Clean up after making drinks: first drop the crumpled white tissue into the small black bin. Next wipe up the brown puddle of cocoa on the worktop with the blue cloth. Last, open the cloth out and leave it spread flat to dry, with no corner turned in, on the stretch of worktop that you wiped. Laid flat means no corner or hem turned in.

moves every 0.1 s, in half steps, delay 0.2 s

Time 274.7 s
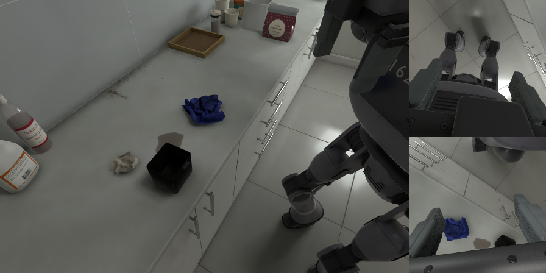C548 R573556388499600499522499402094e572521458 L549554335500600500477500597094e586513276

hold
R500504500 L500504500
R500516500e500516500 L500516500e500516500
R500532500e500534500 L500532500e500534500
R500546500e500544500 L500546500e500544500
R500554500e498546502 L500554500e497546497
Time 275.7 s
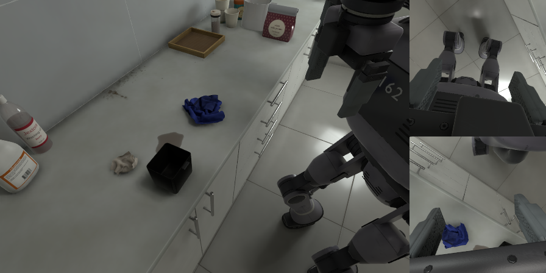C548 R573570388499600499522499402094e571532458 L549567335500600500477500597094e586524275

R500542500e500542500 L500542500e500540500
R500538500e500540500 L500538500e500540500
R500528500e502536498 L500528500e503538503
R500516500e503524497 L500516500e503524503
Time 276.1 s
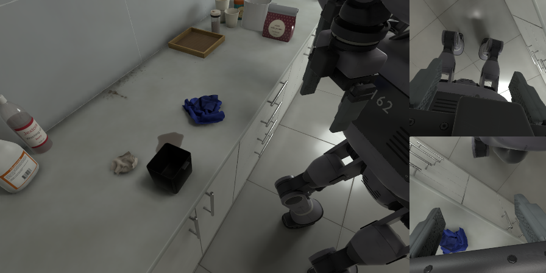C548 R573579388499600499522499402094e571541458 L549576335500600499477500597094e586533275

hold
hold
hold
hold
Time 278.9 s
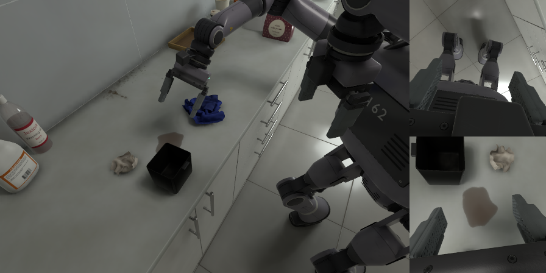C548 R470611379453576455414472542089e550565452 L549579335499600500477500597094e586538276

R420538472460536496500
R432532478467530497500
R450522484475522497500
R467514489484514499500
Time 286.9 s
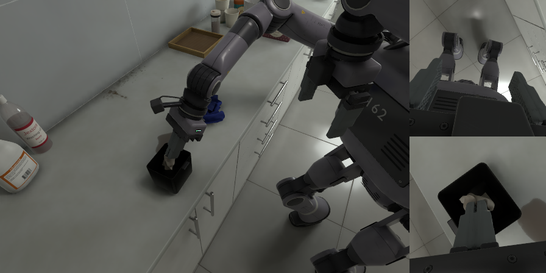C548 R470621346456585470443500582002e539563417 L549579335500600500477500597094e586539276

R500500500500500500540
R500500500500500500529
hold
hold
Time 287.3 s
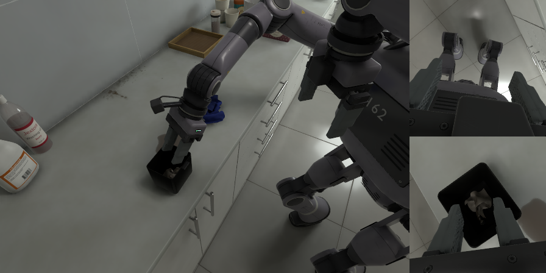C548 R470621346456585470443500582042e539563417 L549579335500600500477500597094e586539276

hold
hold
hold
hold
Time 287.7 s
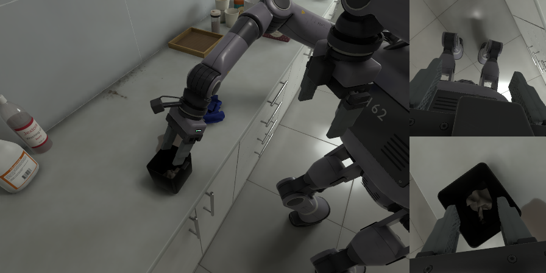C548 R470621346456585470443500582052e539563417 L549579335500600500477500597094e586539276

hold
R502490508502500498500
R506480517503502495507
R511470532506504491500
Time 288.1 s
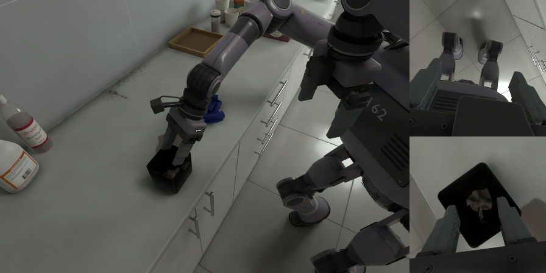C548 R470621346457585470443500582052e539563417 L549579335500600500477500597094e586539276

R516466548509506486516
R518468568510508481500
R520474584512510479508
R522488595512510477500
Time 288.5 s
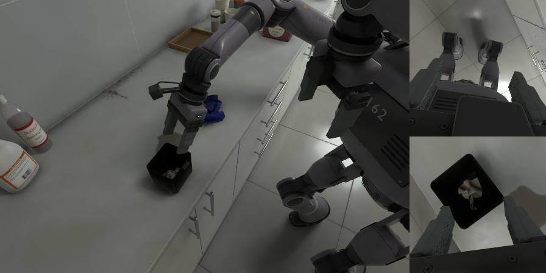C548 R473615354463590476446500584068e541560421 L549579335500600500477500597094e586539276

R522500602512510477509
R522508606512512477500
R524510605513512477509e508512549
R524510603513512477500
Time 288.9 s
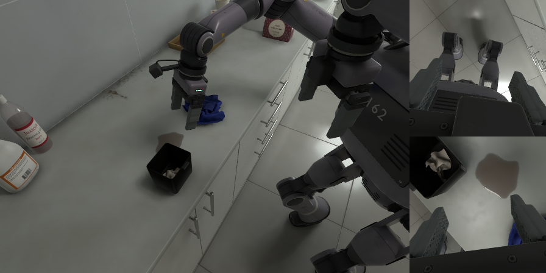C548 R477613375476596485452502588085e544558430 L549579335500600500477500597094e586539276

R522510604513510477500
R519506592512510479500e507518535
R517504578511508483500e504520530
R512504557508506488500e504512520
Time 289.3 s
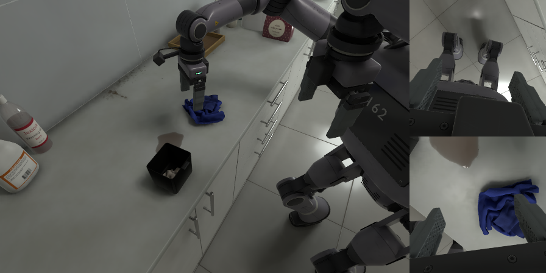C548 R483615397492600495460501592094e546561440 L549579335499600500477500597094e586538276

R507504535505504493500
R504502518503502495500
hold
R500500500500500500500
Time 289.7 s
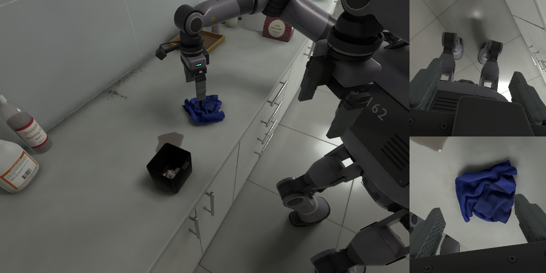C548 R485616408500600500464500593094e547564445 L549579335500600500477500597094e586538276

hold
R500502500
R502510500
R507522503
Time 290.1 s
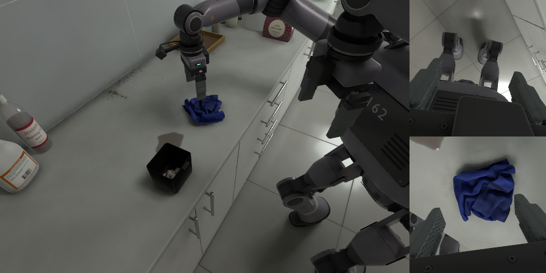C548 R485616408500600500464500593094e547564445 L549579335500600500477500597094e586538276

R512542508
R517558511
R519564510
R519566510e506534529
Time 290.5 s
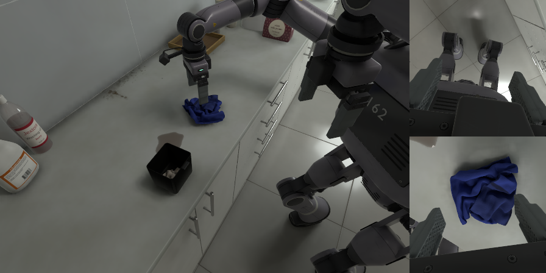C548 R487622409500600500464500593094e547565448 L549579335499600500477500597094e586538276

R516560507e503534524
R511554506e501526516
R507544503e502514508
R502536502
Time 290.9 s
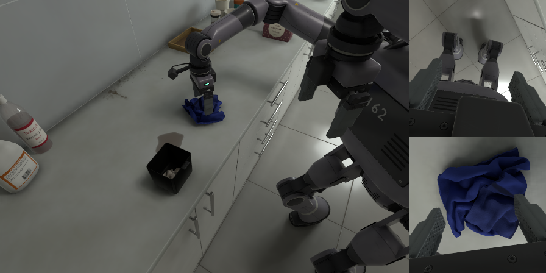C548 R490636411500600500464500593094e548572453 L549579335500600500477500597094e586538276

R500524500
R500516500
hold
hold
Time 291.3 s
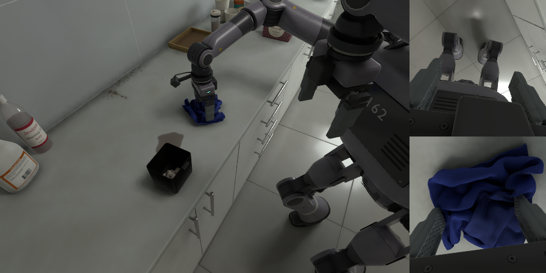C548 R491643412500600500464500593094e548575454 L549579335500600500477500597094e586538276

R500500500498500502490
R500500500498500502490
R500500500500500500490
R500502500500500500490
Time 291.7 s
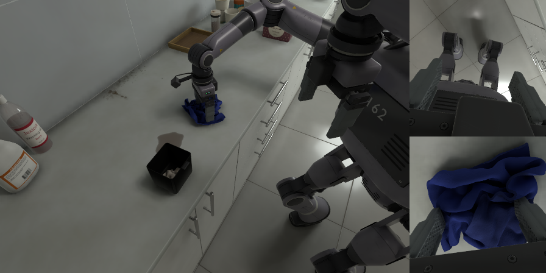C548 R491643412499600500464500593094e548575454 L549579335499600500477500597094e586538276

R500502500500500500490
R500500500500500500490
R500500500500500500490
hold
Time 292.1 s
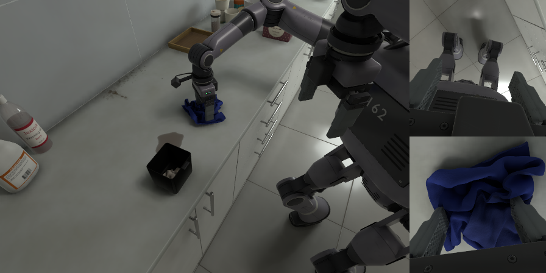C548 R491643412499600500464500593084e548575454 L549579335499600500477500597094e586538276

R500500500500500500490
R500500500500500498490
R500500500500500498490
R500500500500500500490
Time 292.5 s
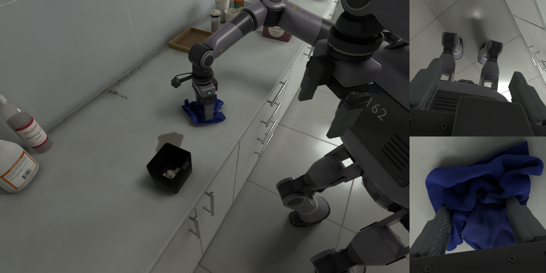C548 R491643412499600500464500593066e548575454 L549579335500600500477500597094e586538276

R500500498500500500490
R500500500500500500490
hold
R500500500500500500490
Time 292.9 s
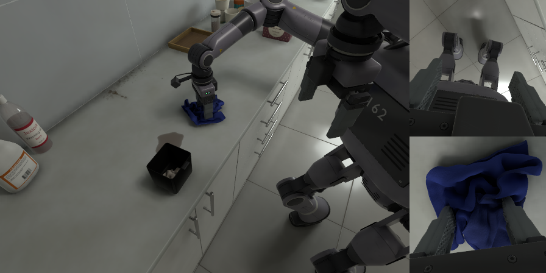C548 R491643411500600500464500593063e548575454 L549579335500600500477500597094e586538276

R498500500500502500490
R500502500500500500490
R500502500500500500500
R500500500500500500490
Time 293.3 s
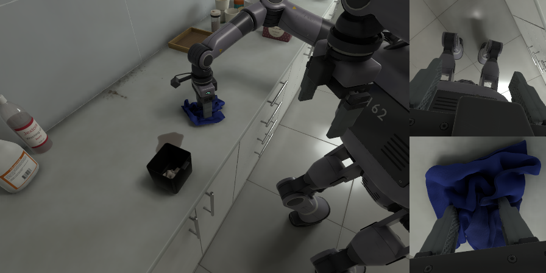C548 R491643412500600500465500594046e548575454 L549579335500600500477500597094e586538276

R500500500500500500490
R500500500500500500490
R500500500500500500490
R500500500500500500490
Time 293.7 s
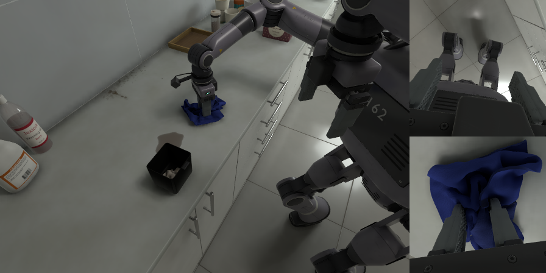C548 R491643412500600500464500593034e548575454 L549579335500600500477500597094e586538276

R500500500500500500490
hold
R500500500500500500490
R500500500500500500490
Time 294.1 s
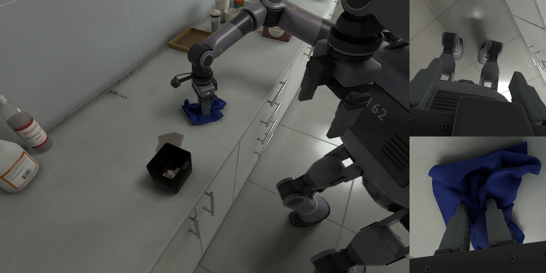C548 R491643412500600500464500593025e548575454 L549579335500600500477500597094e586538276

R500502500500500500492
R500502500500500500492
R500502500500500500493
R500500500500500500493
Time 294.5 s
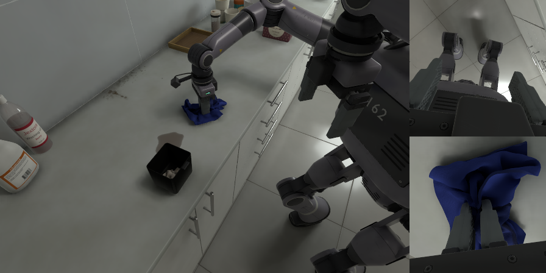C548 R491643412500600500464500593014e548575454 L549579335499600500477500597094e586538276

R500500500500500500494
R500500500500500500494
R500502500498500500494
hold
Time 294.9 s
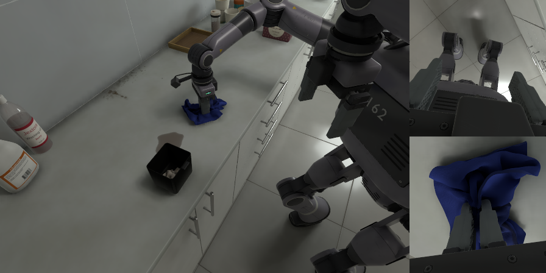C548 R491643412500600500464500593012e548575454 L549579335499600500477500597094e586538276

R500500500500500500500
hold
hold
hold
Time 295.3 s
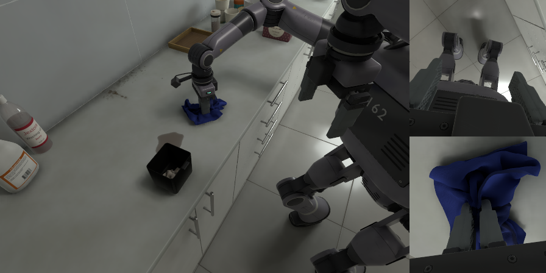C548 R491643412500600500464500593012e548575454 L549579335500600500477500597094e586538276

R496488493
R492476483498500502500
R486468470495504507500
R480468461492508512500
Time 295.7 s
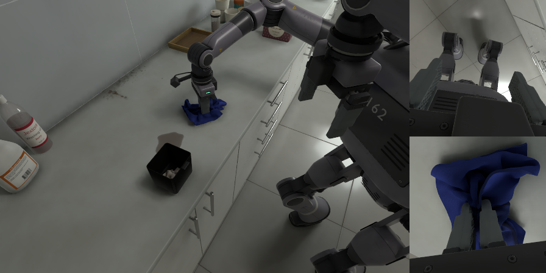C548 R490641411499600500464500593012e548575454 L549579335500600500477500597094e586538276

R476478452487510517500
R473492449485512524500
R473500449483516526500
R473502449481516526500
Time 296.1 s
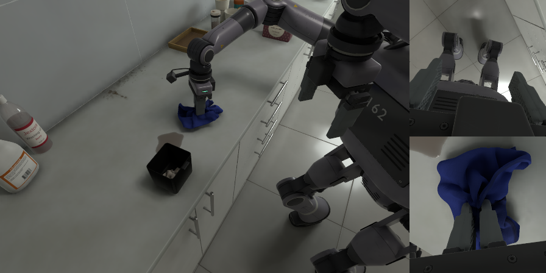C548 R486636402489599493470503595012e547573451 L549579335500600500477500597094e586538276

R475504450483514524500
R478510456486510519500
R482520465490506512500
R488526474495504507500e488502482
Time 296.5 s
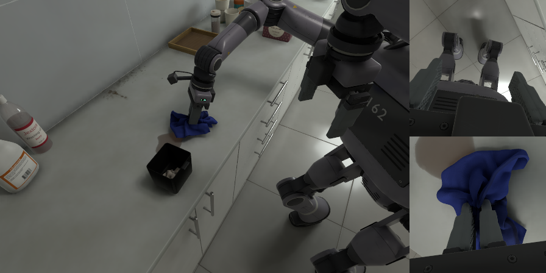C548 R480637391470594484479509597012e546573451 L549579335499600500477500597094e586538276

R492524483
R496514489498502500500
R497508497
hold
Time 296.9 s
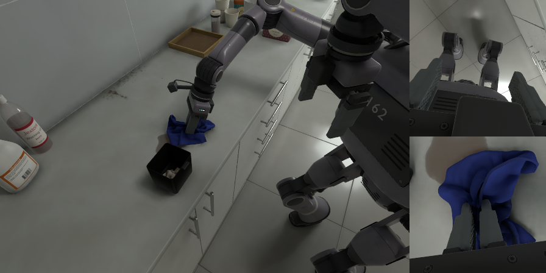C548 R478641386465592482480511597012e544574448 L549579335499600500477500597094e586538276

hold
hold
R496502499
R481504496
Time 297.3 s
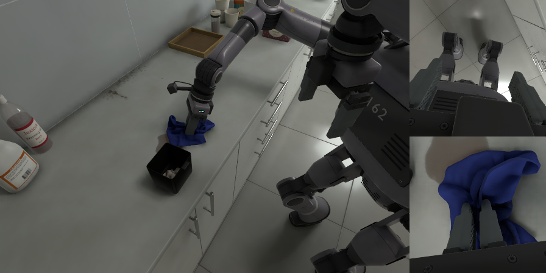C548 R477642386465592482480512597012e544575447 L549579335500600500477500597094e586538276

R463508491
R442510486
R425508483
R423500484
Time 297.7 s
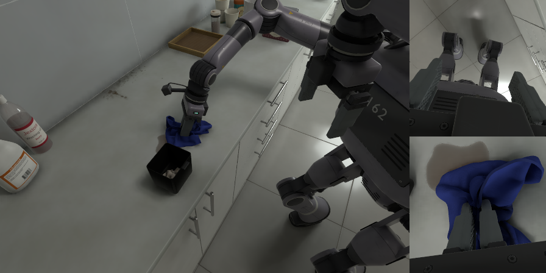C548 R472643384466592482480512597012e542576445 L549579335499600500477500597094e586538276

R426494487
R427490485500502502500
R434490479
R464492467
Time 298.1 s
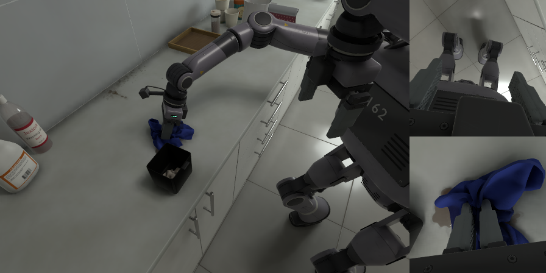C548 R456642381466592482481512597012e536581432 L549579335499600499477500597094e586538276

R495498458
R529504465
R555508480
R569508498
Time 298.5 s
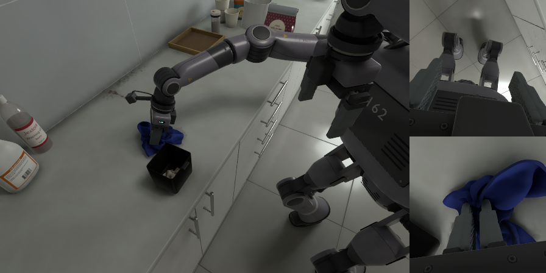C548 R451641374465592482481511597012e533585418 L549579335499600500477500597094e586538276

R575508505
R576508512
R573510517
R558512521
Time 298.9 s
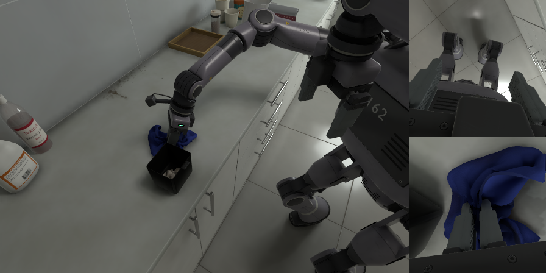C548 R465642373464592482481511598012e536579430 L549579335500600500477500597094e586538276

R531516520
R486520511
R449516503501500496500
R429508495
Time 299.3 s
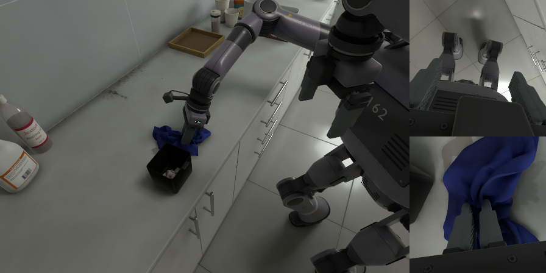C548 R474643377464591482481512597012e540576440 L549579335499600500477500597094e586538276

R424502490
R423496486
R426492487
R442492498
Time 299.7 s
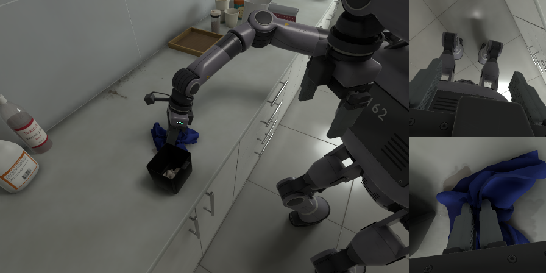C548 R460643375466592482481512597012e536580431 L549579335499600499477500597094e586538276

R468494511
R510500518
R547504521
R568506520
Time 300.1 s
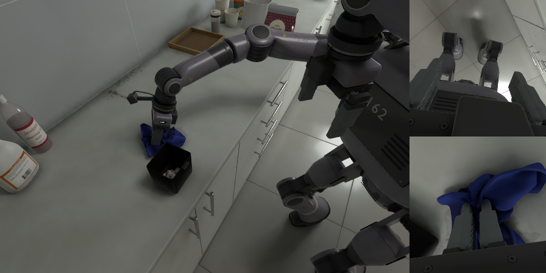C548 R451641376466592482481512597012e533585419 L549579335499600500477500597094e586538276

R574508519
R573510517
R572510522
R562512534
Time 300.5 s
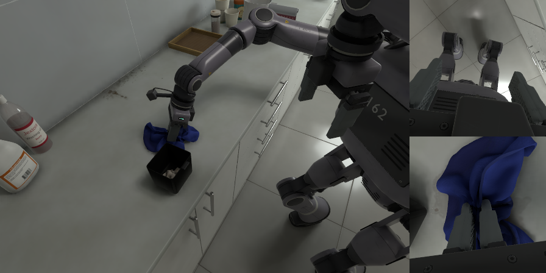C548 R465643380464592482481511597012e537580435 L549579335500600500477500597094e586538276

R551516548
R541522561
R535526568
R534530575
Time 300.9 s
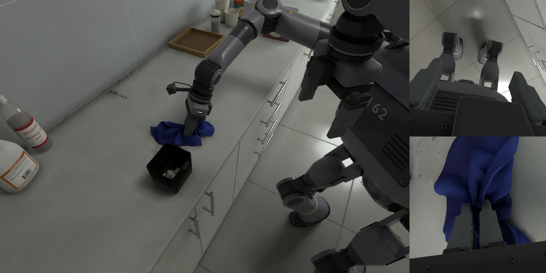C548 R477643388464591481480512597012e543577448 L549579335499600500477500597094e586538276

R532534575
R528536566
R523538550
R515538534
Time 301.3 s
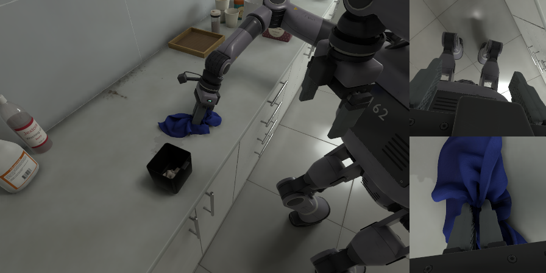C548 R483644400462590480480513597012e552579461 L549579335499600500477500597094e586538276

hold
hold
R505536515
R504528507
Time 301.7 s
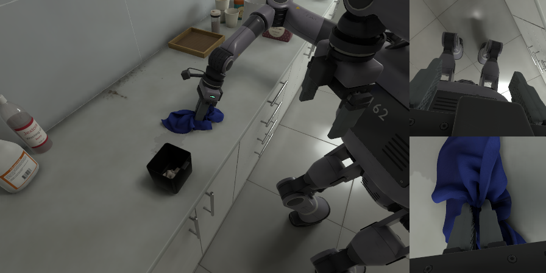C548 R484644404462590480480513597012e555580465 L549579335499600500477500597094e586538276

R499516496
R490504473504502491500
R481494447503502493500
R474494424503502495500
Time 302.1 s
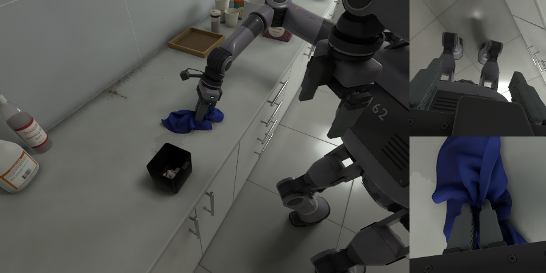C548 R484643403464592482481511598012e554580464 L549579335499600500477500597094e586538276

R472498416505502497500
R475506419505502497500
R477514431503502497500e464494426
R483522448e474502444
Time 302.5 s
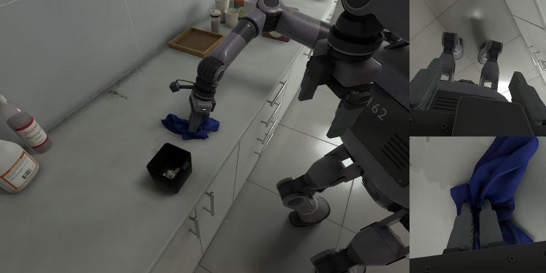C548 R479643387468594486482508598012e545577450 L549579335499600499477500597094e586538276

R490528461
R495532477500500498500
R497536484
hold
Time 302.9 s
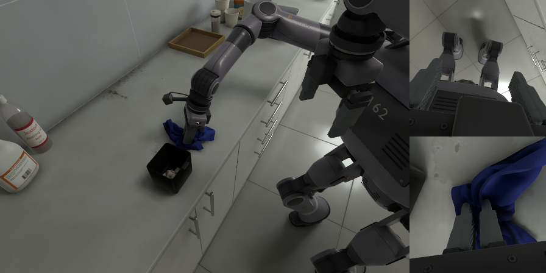C548 R476644377468594488483507598012e539577438 L549579335499600499477500597094e586538276

hold
R501536496
hold
R501534496
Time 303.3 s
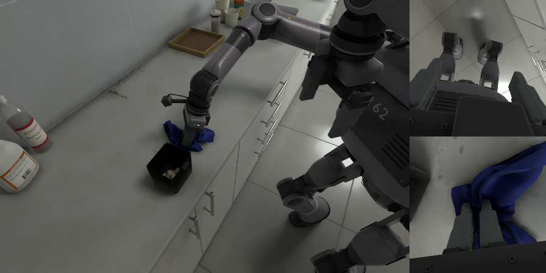C548 R475644376468594488483506598012e538577436 L549579335499600499477500597094e586538276

R492528491497498497500
R480520484496498499500
R464512475494498499500
R451506470492498502500
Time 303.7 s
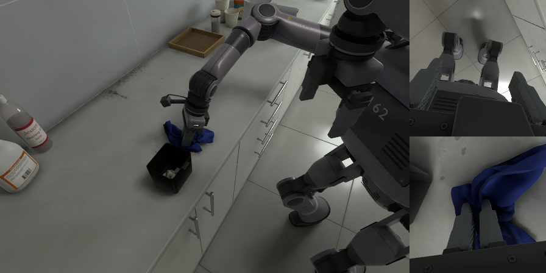C548 R474644375468594487482507598012e538577436 L549579335499600500477500597094e586538276

R443500473490498500500
R441496482487498499500
R438496489483498497500
R441494492483498497500
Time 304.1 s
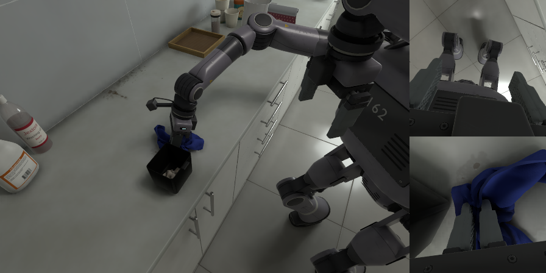C548 R464643370469593481481513597012e535581428 L549579335499600500477500597094e586538276

R461496498487498499500
R488502502
R521504510505502503500
R546506515513502503500
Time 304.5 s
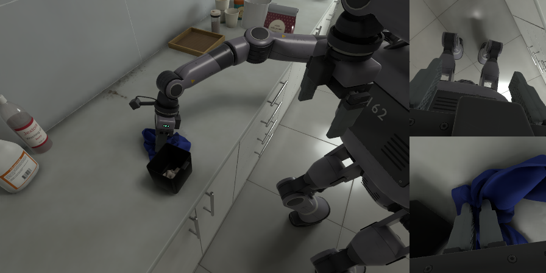C548 R455642368471592472479522595012e533587420 L549579335499600500477500597094e586538276

R559506518515502503500
R561508520513502501500
R560512524508502500500
R557514529505502497500
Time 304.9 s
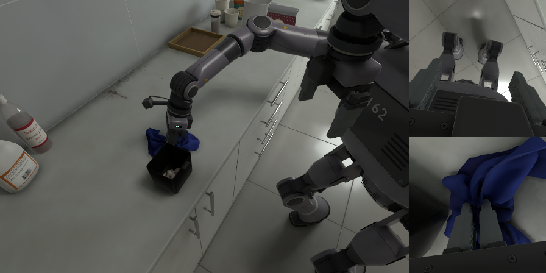C548 R464643371468593481480513597012e535582428 L549579335500600500477500597094e586538276

R549520539507502494500
R543524548507502492500
R538526562508500490500
R534528575510500490500
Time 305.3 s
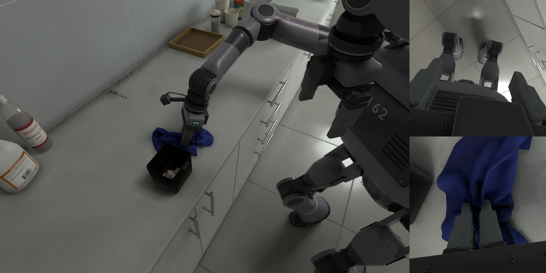C548 R475644377467593484481510598012e539579439 L549579335499600500477500597094e586538276

R529530580510502490500
R530530582512502487500
R530530584512502487500
R532530583512502487500
